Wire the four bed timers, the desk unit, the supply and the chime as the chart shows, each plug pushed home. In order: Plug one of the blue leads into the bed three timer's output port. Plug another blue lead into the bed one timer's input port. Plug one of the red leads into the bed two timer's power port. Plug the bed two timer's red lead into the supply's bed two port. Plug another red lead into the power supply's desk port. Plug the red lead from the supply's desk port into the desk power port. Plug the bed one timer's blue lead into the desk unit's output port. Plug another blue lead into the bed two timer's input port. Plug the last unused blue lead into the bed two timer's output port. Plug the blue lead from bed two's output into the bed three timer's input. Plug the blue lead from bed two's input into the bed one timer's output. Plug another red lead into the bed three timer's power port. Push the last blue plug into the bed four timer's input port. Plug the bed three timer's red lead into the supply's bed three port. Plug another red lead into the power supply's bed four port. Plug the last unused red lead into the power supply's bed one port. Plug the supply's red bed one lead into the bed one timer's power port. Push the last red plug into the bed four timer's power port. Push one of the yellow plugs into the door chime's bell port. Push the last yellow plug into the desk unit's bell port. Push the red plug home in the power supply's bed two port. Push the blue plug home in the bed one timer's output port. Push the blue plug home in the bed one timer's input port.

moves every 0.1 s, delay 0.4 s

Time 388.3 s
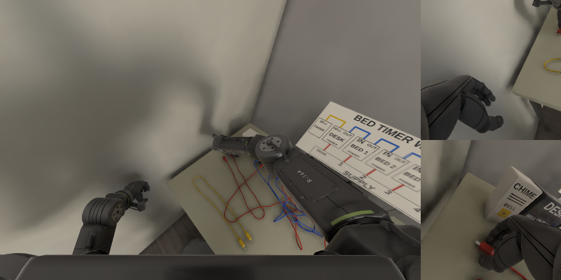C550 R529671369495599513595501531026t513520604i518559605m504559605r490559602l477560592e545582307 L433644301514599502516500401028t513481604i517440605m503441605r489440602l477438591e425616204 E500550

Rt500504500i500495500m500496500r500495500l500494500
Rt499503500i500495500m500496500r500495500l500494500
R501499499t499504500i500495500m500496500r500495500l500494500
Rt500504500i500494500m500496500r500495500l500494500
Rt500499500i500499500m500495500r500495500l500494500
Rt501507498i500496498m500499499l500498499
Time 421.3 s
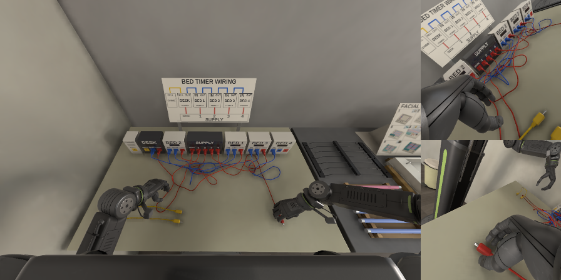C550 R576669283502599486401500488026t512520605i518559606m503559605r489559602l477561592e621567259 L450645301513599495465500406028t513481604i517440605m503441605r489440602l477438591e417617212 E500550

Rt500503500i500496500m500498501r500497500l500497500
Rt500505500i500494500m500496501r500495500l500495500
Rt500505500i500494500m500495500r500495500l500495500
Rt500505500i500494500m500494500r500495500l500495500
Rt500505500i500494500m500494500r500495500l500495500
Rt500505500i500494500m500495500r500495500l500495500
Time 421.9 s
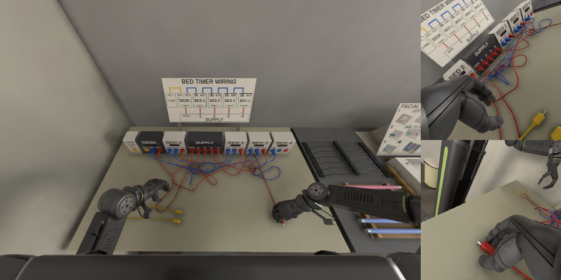C550 R576671282502599486401500487025t513520605i518558606m503559605r489559602l477560592e621568259 L450645301513599495465500406028t513481604i517440605m503441605r489440602l477438591e417617211 E500550

Rt500501500i500496500m500495500r500495500l500495500
Rt500506498i500495498m500498499r500493500l500493500
Rt502517494i499490496m500496498
Rt503528488i499486494m500494497
Rt504530486i499483493m501493497r501495498
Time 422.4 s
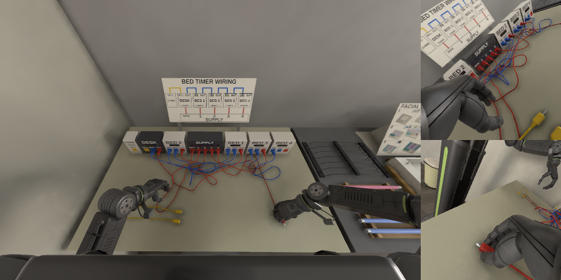C550 R576671282502599486401500487012t513526605i518550606m503552606r489551602l477552592e621568259 L450645301513599495465500406028t513481604i517440605m503441605r489440602l477438591e417617211 E500550

hold
Rt503529486m501492496l500499500
Rt503530486
Rm500492497l500498500
hold
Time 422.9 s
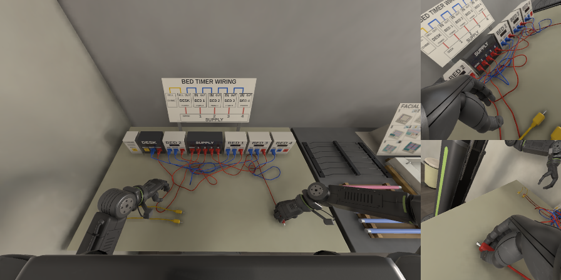C550 R576671282502599486401500487008t513528604i520549606m503550605r489546603l477545592e621568259 L450645301513599495465500406028t513481604i517440605m503441605r489440602l477438591e417617211 E500550

R499499499
R499493499t504532485m500491496e501494501
R499484500
R498472503500504498500
R497464507500510495500
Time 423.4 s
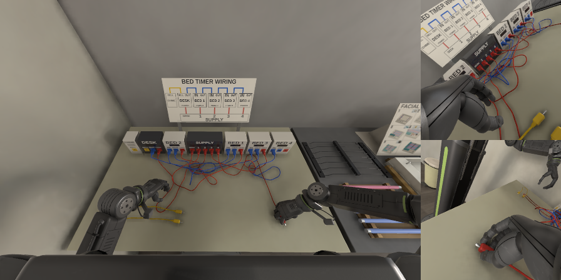C550 R576671282502599486401500488008t513527605i525546605m504549605r489546603l477544592e621568259 L450645301513599495465500406028t513481604i517440605m503441605r489440602l477438591e417617211 E500550

R495464515500521490500
R493469524499532486500
R493480532498541483500
R494489537496547482500
R496495539494551483500
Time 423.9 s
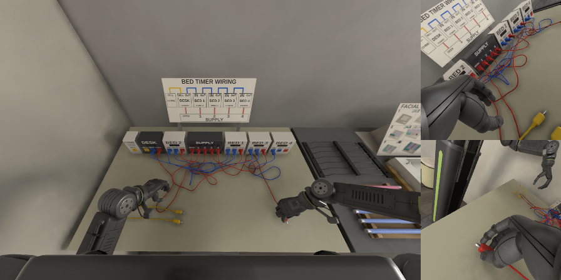C550 R575663284504599486400503493008t513527605i525546605m504549605r489546603l477543592e623563257 L450645301513599495465500406028t513481604i517440605m503441605r489440602l477438591e417617211 E500550

R498498541493552484500
R501499542492553487500
R505500542491553490500
R509500541492553493500
R512500540493553495500
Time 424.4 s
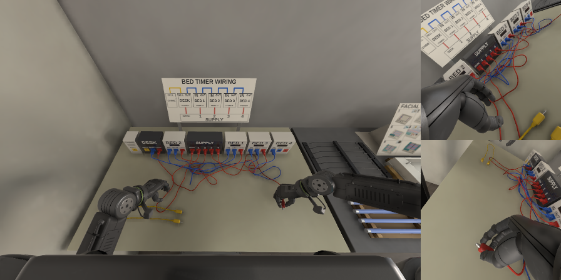C550 R574657294516596476412524540008t513527605i525546605m504549605r489546603l477543592e624559256 L450645301513599495465500406028t513481604i517440605m503441605r489440602l477438591e417617212 E500550

R515499539496553497500
R518499538498553499500
R521499537502553499500
R523499536505553499500
R525499536508552498500
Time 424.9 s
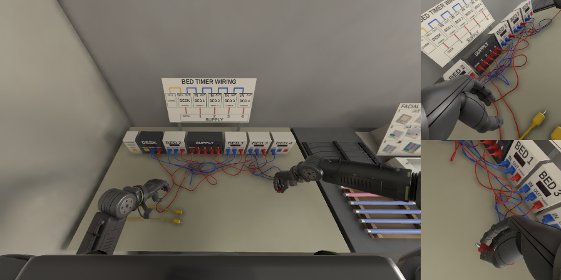C550 R577657312501590456468542585008t513527605i525546605m504549605r489546603l477543592e621561264 L450645301513599495465500406028t513481604i517440605m503441605r489440602l477438591e417617211 E500550

R526499535510552496500
R528499535512552493500e495507508
R530499534513553491500e492507514
R532498535513553487500
R533499535513552484500
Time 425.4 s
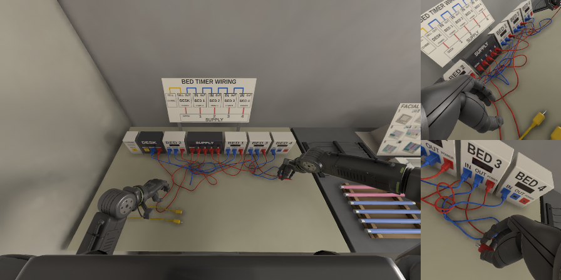C550 R585657327474591468532539586008t513527605i525546605m504549605r489546603l477543592e619563267 L450645301513599495465500406028t513481604i517440605m503441605r489440602l477438591e417617211 E500550

R533504534511550482500
R531510531509546481500e468519540
R525513525506537484500
R518514518504526487500
R511510510502516492500
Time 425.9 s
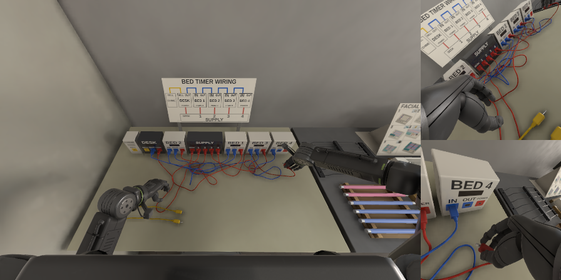C550 R597657342477597502586519548008t513527605i525546605m504549605r489546603l477543592e616566272 L450645301513599495465500406028t513481604i517440605m503441605r489440602l477438591e417617211 E500550

hold
hold
hold
hold
R499499499
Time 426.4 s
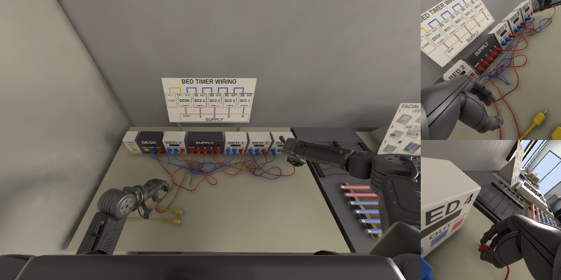C550 R607662351498599514600501509008t513527605i525546605m504549605r489546603l477543592e606573284 L450645301513599495465500406028t513481604i517440605m503441605r489440602l477438591e417617211 E500550

hold
R499499502500502500500
R500499506500505500500
R500500511500508500500
R501500513500510500500
R500501514500510500500
R500501513500510500500
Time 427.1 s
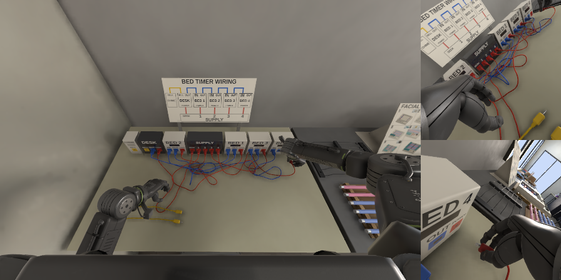C550 R607662351499599514600500507008t513527605i525546605m504549605r489546603l477543592e604574286 L450645301513599495465500406028t513481604i517440605m503441605r489440602l477438591e417617211 E500550

R500502510500508500500
R499502506501506499500
R499502503
hold
hold
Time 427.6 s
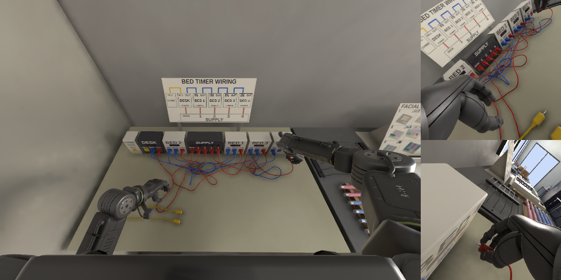C550 R607663356501599513600500495008t513527605i525546605m504549605r489546603l477543592e598577290 L450645301513599495465500406028t513481604i517440605m503441605r489440602l477438591e417617211 E500550

R500499499
hold
hold
R499498501
R499497504500499501500
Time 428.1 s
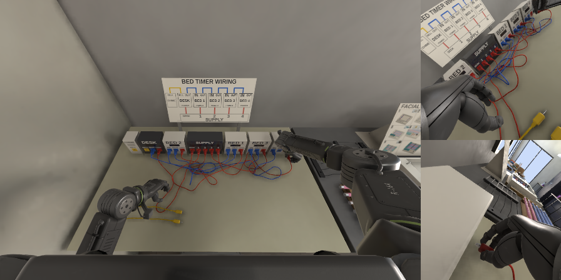C550 R608663358502599514599499490008t513527605i525546605m504549605r489546603l477543592e595578292 L450645301513599495465500406028t513481604i517440605m503441605r489440602l477438591e417617211 E500550

R499497509
R499497511
R499498511500499500500
R499499509
R499499508
R500499506
hold
